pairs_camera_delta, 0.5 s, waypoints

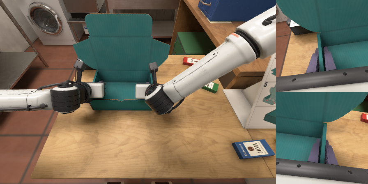R 57 -33 580, 0 -21 98, 100 2 0, 15. L -181 -38 575, 1 -21 98, 100 1 -1, 15. Base. Head 0 52. Camera 458, 0 -62 -78

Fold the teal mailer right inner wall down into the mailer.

R: position x=+0 y=+1 z=+2 rotation rx=+0.5 ry=+0.0 rz=+0.0 grip=-7 | L: position x=+0 y=-7 z=-3 rotation rx=+3.9 ry=+0.0 rz=+0.0 grip=-7 | base forward=+0 left=+0 turn_left=+0.0
